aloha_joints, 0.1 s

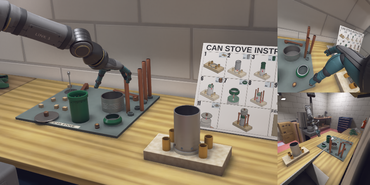R joints 48 12 16 105 30 23 -11, 518 -211 188, 28 28 -92, 78 -63 4, 81, tips 13 -13 103, 18 91 103, 3 92 105. Torso joints 525. Base. Camera -417 -787 573, 83 43 -36, 44 -90 -5
[0.829, 0.218, 0.277, 1.841, 0.528, 0.397, -0.188, 1.00, 0.013, -0.013, 0.103, 0.018, 0.091, 0.103, 0.003, 0.092, 0.105, 0.525, 0.000, 0.000, 0.000]

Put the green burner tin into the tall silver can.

[0.553, 0.167, 0.200, 1.890, 0.174, 0.352, 0.162, 1.00, 0.013, -0.013, 0.102, 0.018, 0.092, 0.103, 0.003, 0.092, 0.105, 0.525, 0.000, 0.000, 0.000]
